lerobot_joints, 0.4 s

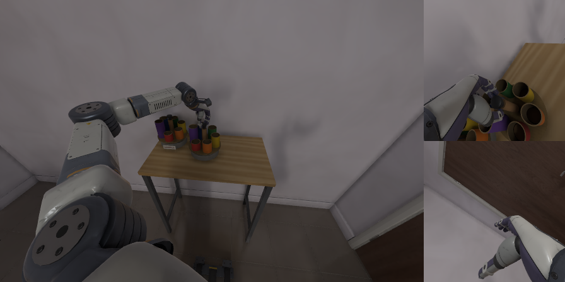R joints 28 36 -13 143 -7 -76 131, 536 -244 412, 88 47 11, 46 -88 5, 96, tips 15 -12 123, 21 106 124, 4 106 125, -13 107 122, -28 104 102. L joints 104 75 -102 83 81 -57 20, 598 530 198, -1 1 -100, -99 -16 1, 36, tips 15 -21 125, 23 -72 126, 6 -72 125, -10 -40 64, -21 -39 58. Torso joints 701. Head 41 37. Camera 116 57 587, 61 52 -60, 65 -76 0
{"right_j1.pos": 28.1, "right_j2.pos": 36.3, "right_j3.pos": -12.6, "right_j4.pos": 142.8, "right_j5.pos": -6.9, "right_j6.pos": -75.9, "right_j7.pos": 130.5, "right_grip.pos": 100, "right_thumb_x.pos": 14.9, "right_thumb_y.pos": -12.0, "right_thumb_z.pos": 123.1, "right_index_x.pos": 21.1, "right_index_y.pos": 105.6, "right_index_z.pos": 124.2, "right_middle_x.pos": 3.9, "right_middle_y.pos": 106.3, "right_middle_z.pos": 125.3, "right_ring_x.pos": -12.6, "right_ring_y.pos": 106.7, "right_ring_z.pos": 121.6, "right_little_x.pos": -28.1, "right_little_y.pos": 104.4, "right_little_z.pos": 102.2, "left_j1.pos": 103.9, "left_j2.pos": 75.0, "left_j3.pos": -102.2, "left_j4.pos": 83.0, "left_j5.pos": 80.9, "left_j6.pos": -57.0, "left_j7.pos": 20.4, "left_grip.pos": 37, "left_thumb_x.pos": 15.0, "left_thumb_y.pos": -21.5, "left_thumb_z.pos": 124.7, "left_index_x.pos": 23.5, "left_index_y.pos": -72.5, "left_index_z.pos": 125.8, "left_middle_x.pos": 6.0, "left_middle_y.pos": -72.3, "left_middle_z.pos": 125.2, "left_ring_x.pos": -9.8, "left_ring_y.pos": -40.3, "left_ring_z.pos": 64.2, "left_little_x.pos": -21.2, "left_little_y.pos": -39.1, "left_little_z.pos": 58.0, "t1.pos": 701.3, "pan.pos": 40.6, "tilt.pos": 36.9}

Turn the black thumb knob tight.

{"right_j1.pos": 28.4, "right_j2.pos": 36.3, "right_j3.pos": -12.7, "right_j4.pos": 142.7, "right_j5.pos": -6.8, "right_j6.pos": -76.0, "right_j7.pos": 130.5, "right_grip.pos": 100, "right_thumb_x.pos": 14.9, "right_thumb_y.pos": -12.0, "right_thumb_z.pos": 123.1, "right_index_x.pos": 21.1, "right_index_y.pos": 105.6, "right_index_z.pos": 124.3, "right_middle_x.pos": 3.9, "right_middle_y.pos": 106.3, "right_middle_z.pos": 125.3, "right_ring_x.pos": -12.6, "right_ring_y.pos": 106.7, "right_ring_z.pos": 121.6, "right_little_x.pos": -28.2, "right_little_y.pos": 104.3, "right_little_z.pos": 102.2, "left_j1.pos": 105.6, "left_j2.pos": 66.9, "left_j3.pos": -105.9, "left_j4.pos": 85.4, "left_j5.pos": 60.2, "left_j6.pos": -78.9, "left_j7.pos": 75.8, "left_grip.pos": 37, "left_thumb_x.pos": 14.8, "left_thumb_y.pos": -21.6, "left_thumb_z.pos": 124.8, "left_index_x.pos": 23.4, "left_index_y.pos": -72.4, "left_index_z.pos": 125.8, "left_middle_x.pos": 6.0, "left_middle_y.pos": -73.0, "left_middle_z.pos": 125.2, "left_ring_x.pos": -9.9, "left_ring_y.pos": -40.2, "left_ring_z.pos": 65.6, "left_little_x.pos": -21.3, "left_little_y.pos": -38.9, "left_little_z.pos": 59.5, "t1.pos": 700.4, "pan.pos": 40.6, "tilt.pos": 36.9}
